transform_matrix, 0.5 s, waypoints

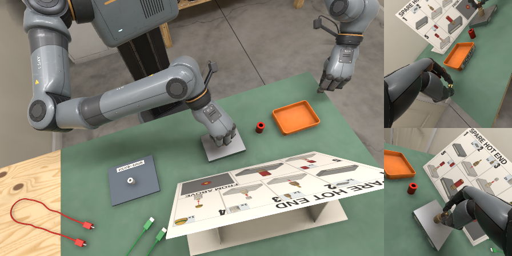R 562 19 77, 6 0 -100, 98 17 5, 3, tips 17 32 124, 25 60 126, 6 44 75, -13 40 67. L 583 397 41, 3 -4 -100, -72 69 -5, 1, tips 17 -34 123, 25 -58 125, 6 -45 65, -14 -43 58. Base. Camera 782 -133 653, -45 14 -88, 50 86 -11
right matrix: -0.174 0.983 0.055 0.562 0.985 0.175 0.000 0.019 -0.010 0.055 -0.998 0.077; gripper: 0.003; thumb: 0.017 0.032 0.124; index: 0.025 0.060 0.126; middle: 0.006 0.044 0.075; ring: -0.013 0.040 0.067
left matrix: -0.691 -0.722 0.028 0.583 -0.723 0.690 -0.041 0.397 0.011 -0.049 -0.999 0.041; gripper: 0.001; thumb: 0.017 -0.034 0.123; index: 0.025 -0.058 0.125; middle: 0.006 -0.045 0.065; ring: -0.014 -0.043 0.058
base: 0.000 0.000 0.000

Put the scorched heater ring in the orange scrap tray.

right matrix: -0.174 0.983 0.055 0.563 0.985 0.175 0.000 0.020 -0.010 0.054 -0.998 0.108; gripper: 0.000; thumb: 0.019 0.044 0.120; index: 0.024 0.049 0.122; middle: 0.006 0.044 0.070; ring: -0.013 0.040 0.061
left matrix: -0.684 -0.729 0.028 0.583 -0.729 0.683 -0.039 0.397 0.010 -0.047 -0.999 0.041; gripper: 0.000; thumb: 0.019 -0.040 0.122; index: 0.024 -0.052 0.122; ring: -0.014 -0.043 0.057
